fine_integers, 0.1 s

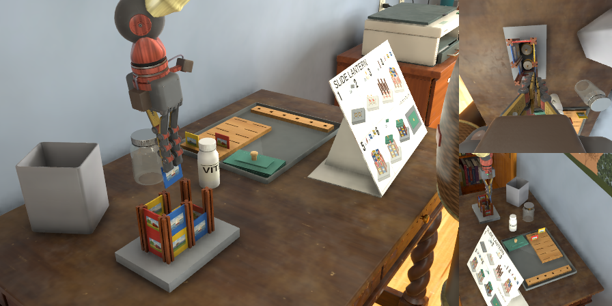R 716 268 191, -5 -11 -99, 92 -38 -1, 2. Base. Camera 350 1041 629, 27 -85 -45, -96 -28 -3
71639,26780,19136,25574,17113,-1577,188,0,0,0

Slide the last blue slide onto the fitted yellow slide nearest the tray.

71598,26747,18833,25493,17221,-1595,1,-11,7,0
